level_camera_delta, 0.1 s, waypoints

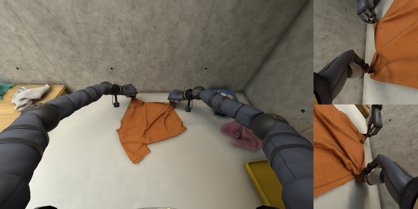R 106 608 544, -6 96 28, -91 -17 38, 0, tips 15 37 125, 21 52 126, 6 51 125, -13 47 122, -27 49 109. L -162 598 592, 3 92 38, -92 18 -35, 0, tips 11 -49 122, 22 -49 125, 5 -52 128, -13 -47 121, -28 -49 109. Base. Head 0 49. Camera 648, 0 75 66, 100 0 0

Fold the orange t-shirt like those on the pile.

R523506497501501499500t505539479i498478489m499489494r500500500l500501500 L526513508501500500501t509471482i496521490m500516492r500499501l500500500 B499500500 E501500
